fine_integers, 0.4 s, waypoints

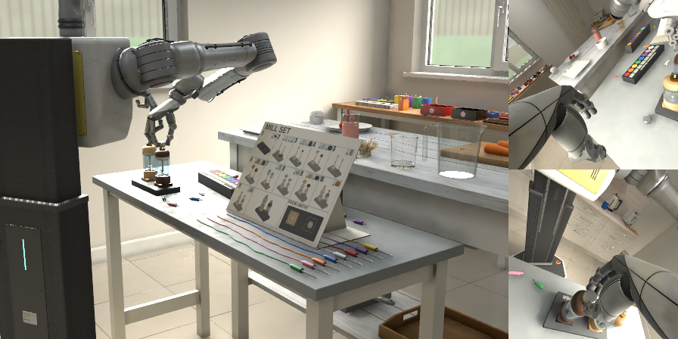R 479 -2 172, 0 -2 -100, -72 70 -1, 20, tips 16 32 134, 26 69 136, 7 68 134, -11 47 60. L 702 235 221, -3 -2 -100, -53 85 0, 61, tips 12 -12 134, 25 -89 135, 7 -89 135, -11 -44 71. Base. Camera -1281 -1116 529, 89 39 -22, 40 -92 0
47874,-188,17208,12191,-28853,255,2039,1555,3208,13379,2600,6925,13580,653,6810,13421,-1077,4709,6023,70190,23485,22094,8660,-29881,110,6074,1230,-1233,13408,2528,-8929,13511,686,-8925,13531,-1071,-4355,7107,0,0,0

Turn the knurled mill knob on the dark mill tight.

47796,-152,17272,9455,-29912,-12,511,1559,4285,13126,2403,6069,13328,656,6545,13357,-1075,4636,6056,70193,23499,22104,8663,-29889,87,6077,1214,-1245,13408,2525,-8928,13513,685,-8919,13535,-1069,-4355,7116,3,8,3
